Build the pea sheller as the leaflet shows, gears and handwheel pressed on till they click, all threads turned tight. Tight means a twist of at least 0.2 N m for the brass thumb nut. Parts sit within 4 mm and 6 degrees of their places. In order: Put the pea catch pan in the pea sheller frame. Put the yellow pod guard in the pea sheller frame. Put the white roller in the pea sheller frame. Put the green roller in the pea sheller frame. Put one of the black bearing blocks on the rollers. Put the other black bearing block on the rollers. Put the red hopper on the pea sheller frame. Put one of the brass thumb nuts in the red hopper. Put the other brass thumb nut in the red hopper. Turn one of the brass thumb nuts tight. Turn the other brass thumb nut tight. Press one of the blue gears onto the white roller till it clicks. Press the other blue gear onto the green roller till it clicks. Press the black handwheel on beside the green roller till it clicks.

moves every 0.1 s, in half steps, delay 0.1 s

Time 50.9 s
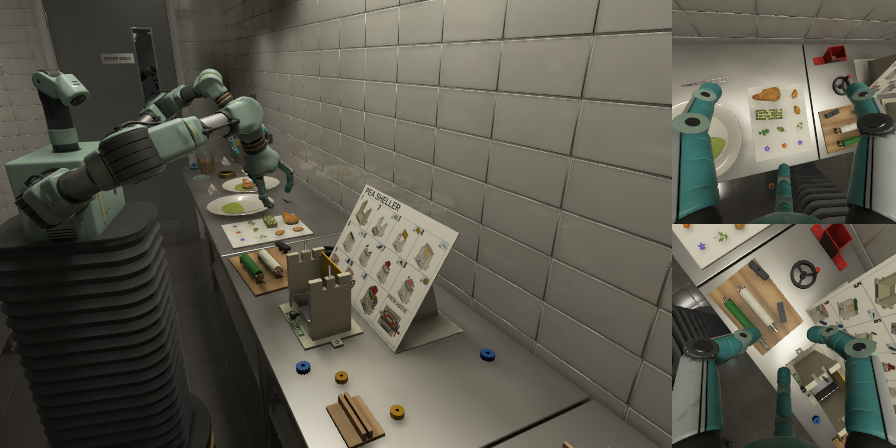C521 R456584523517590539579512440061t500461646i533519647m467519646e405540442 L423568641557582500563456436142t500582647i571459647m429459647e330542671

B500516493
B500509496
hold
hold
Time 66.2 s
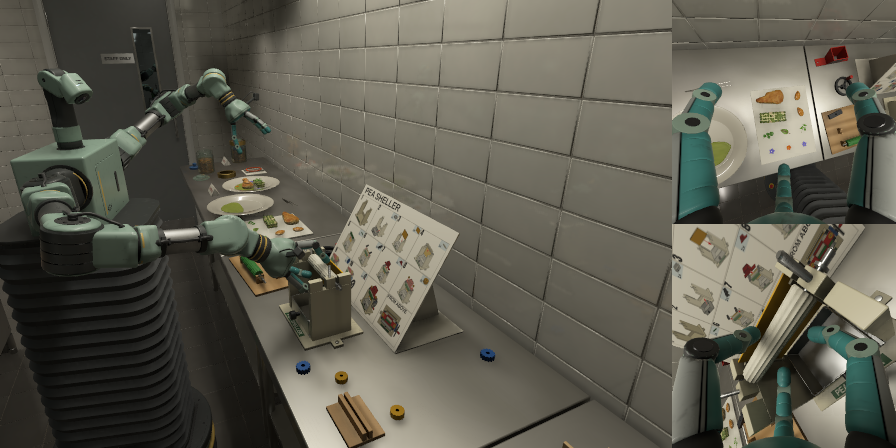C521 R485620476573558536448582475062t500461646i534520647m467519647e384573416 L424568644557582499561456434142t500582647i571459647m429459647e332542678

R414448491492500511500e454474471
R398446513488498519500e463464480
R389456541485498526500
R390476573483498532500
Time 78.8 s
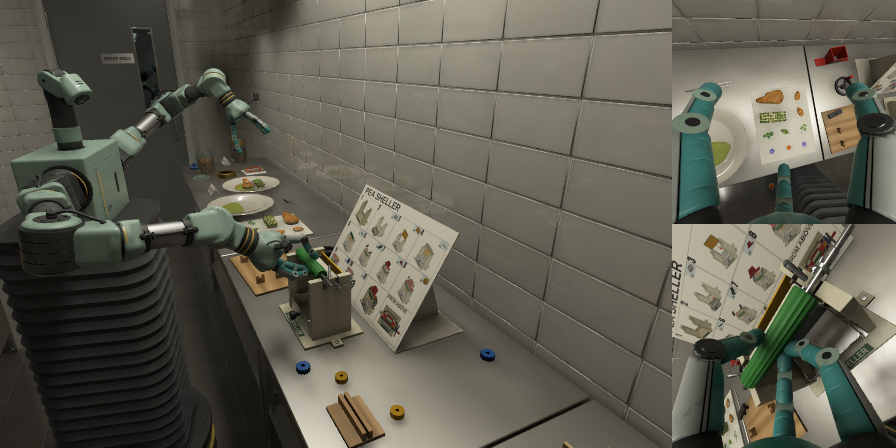C521 R480616474574558535448582474017t500467647i505505646m493505645e379571413 L424568644557582499561456434142t500582647i571459647m429459647e332542677

R497500500
hold
hold
R497502500
R497508500
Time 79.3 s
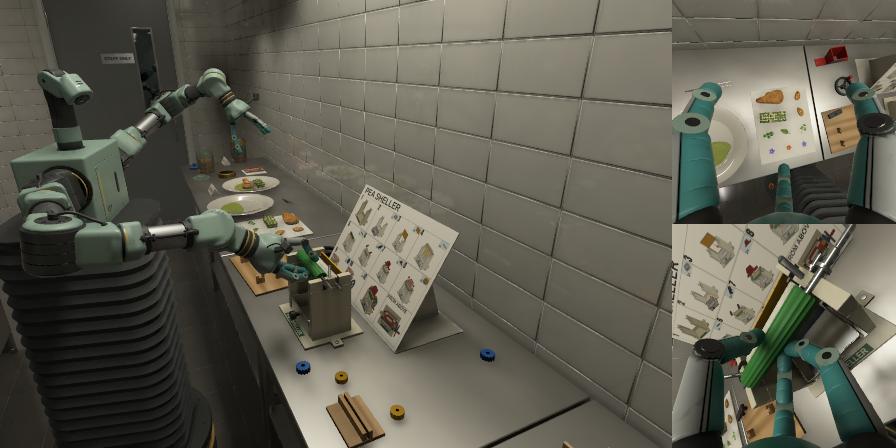C521 R480617474574558535449582474017t500467647i505505646m493505645e380571413 L424568644557582499561456434142t500582647i571459647m429459647e332542677

R497514500
R497516500
R497516500
R497512500
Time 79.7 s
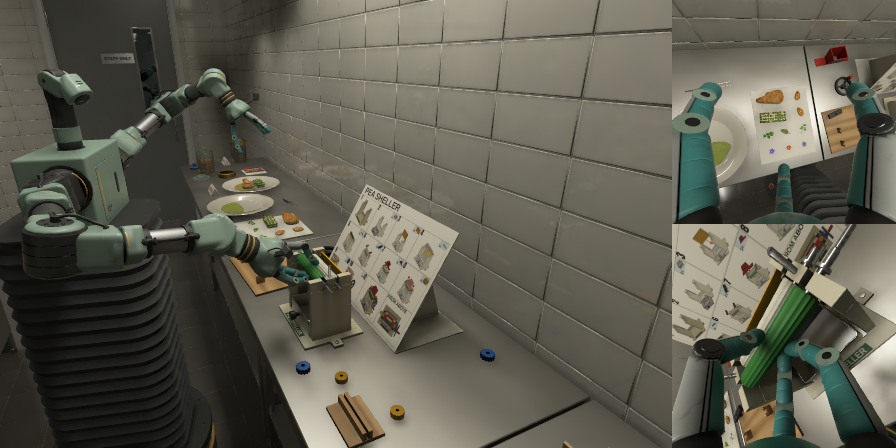C521 R480620474574558535449582474017t500467647i505505646m493505645e380572413 L424568644557582499561456434142t500582647i571459647m429459647e332542677

R497506500
R497500500
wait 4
R497500500
hold
hold
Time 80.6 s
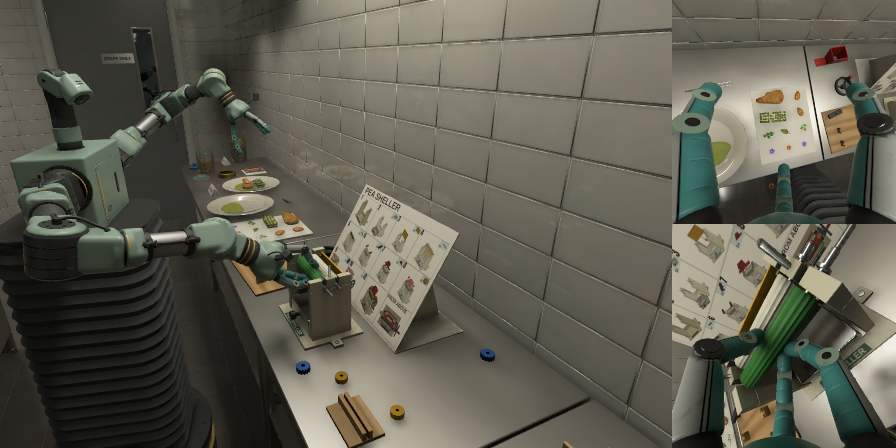C521 R480621474574558535449582474017t500467647i505505646m493505645e380573413 L424568644557582499561456434142t500582647i571459647m429459647e332542677

Rt500509497i492493494m507495496
R496498499t500503499i497498498m502499499
Rt500499500i501501500m499501500
R494496498t500499500i502501500m498501500
R492492497t500498500i503502500m497502500
R486488495t500497500i504502500m497502500
R473478490t500489499i518509500m482511501
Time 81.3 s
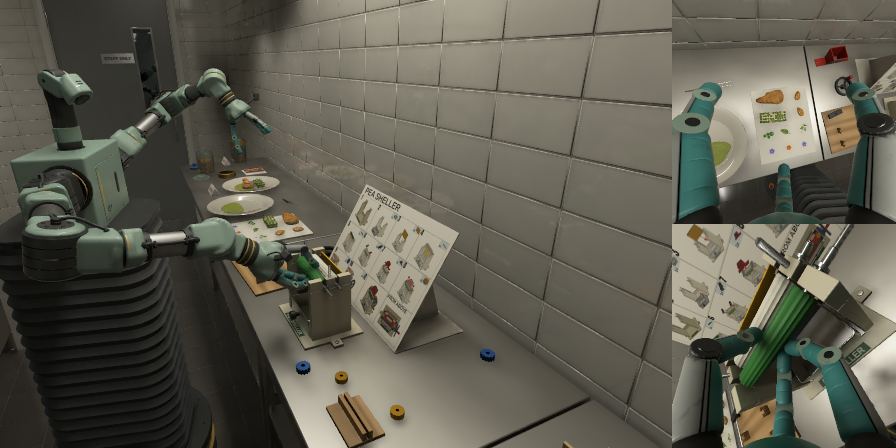C521 R480621474574558535449582474022t500464647i507506646m490506645e379573413 L424568644557582499561456434142t500582647i571459647m429459647e332542677

R458466489i524512501m480511502
R446450502496500505500t500496500m483509502
R439440524493498510500t500503500
R440436563488496516500t500506500m496502500e516458512
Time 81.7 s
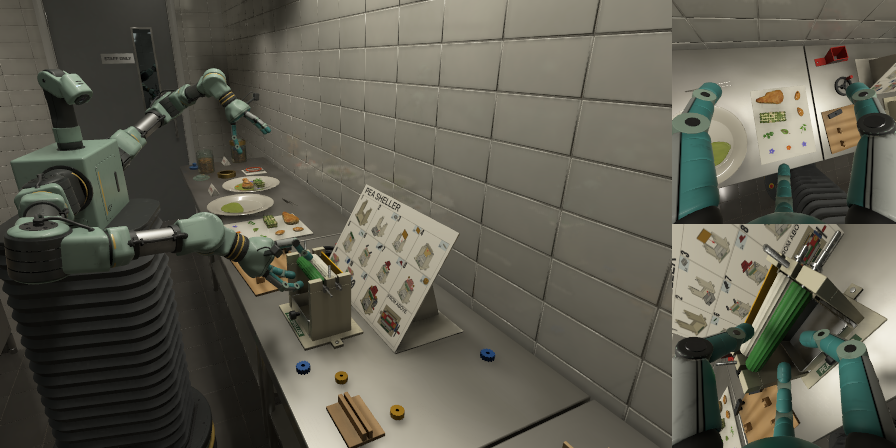C521 R474617472574558534448581473058t500454646i527517647m472516647e374572410 L424568644557582499561456434142t500582647i571459647m429459647e332542677

R445440596483496522500t500506500e549442534
R453450625481494528500t500505500e584428565
R461464641480494530500e601424589
R467478648480494530500t500502500
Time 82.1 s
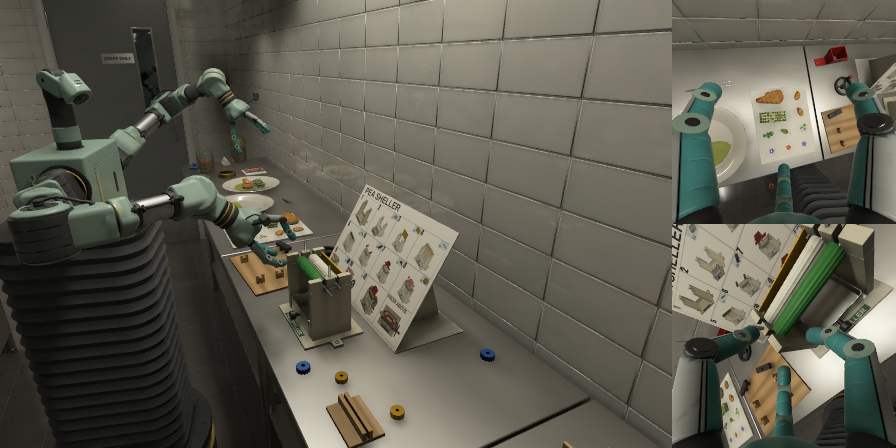C521 R464607486565569531440572465059t500461647i532519647m469518647e380564414 L424567644557582499561456434142t500582647i571459647m429459647e332542677

R471488651480494530500
R475500649480492530500
R480510650480492530500
R481522648482492531500e583464663
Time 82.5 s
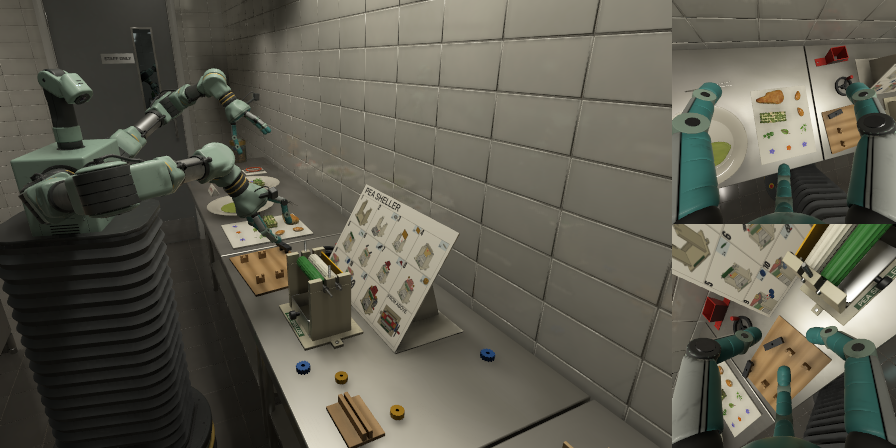C521 R458605515548585522429552453058t500463647i532519647m468518647e402549442 L424568644557582499561456434142t500582647i571459647m429459647e332542678

R484530648482492531500
R485540646483492530500
R487548643483492530500
R487560638484492531500
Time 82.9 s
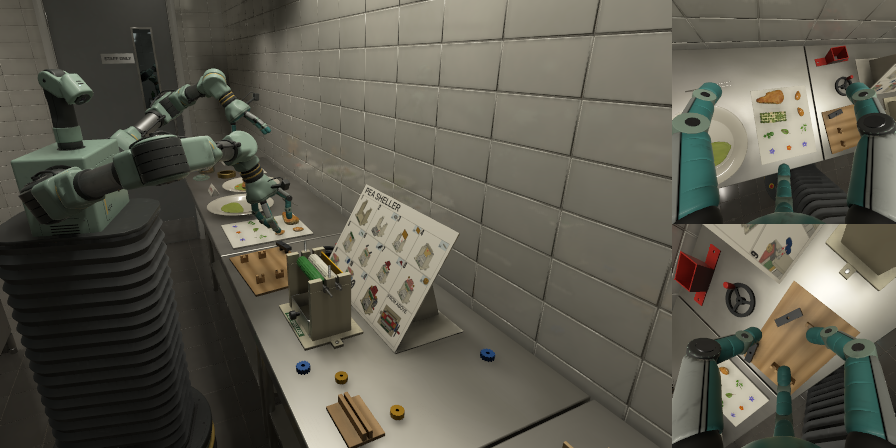C521 R455611538532594515423535446058t500463647i532519647m468518647e411546464 L424568644557582499561456434142t500582647i571459647m429459647e332542677

R487568628484492531500
R486574615487492528500
R488574599489492524500
R489566577492494521500
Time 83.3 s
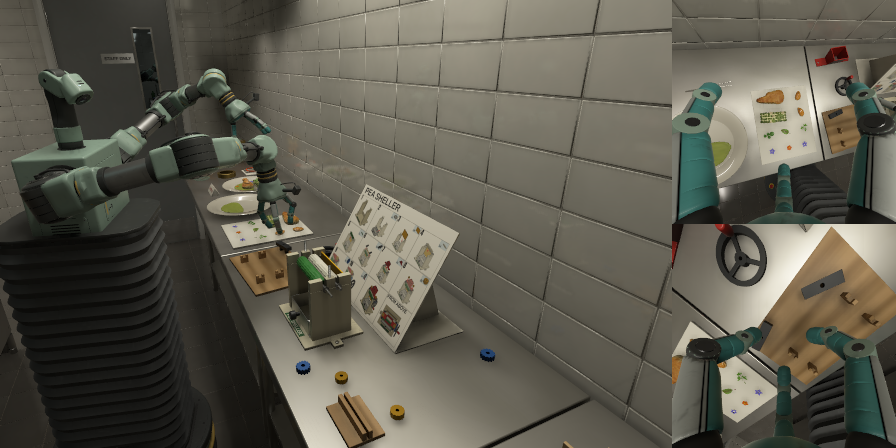C521 R453623562513599506422514439058t500463647i532519647m468518647e417553494 L424568645557582499561456434142t500582647i571459647m429459647e332542677

R492556557492494517500
R494540535494496511500
R496526519497498508500
R497512508
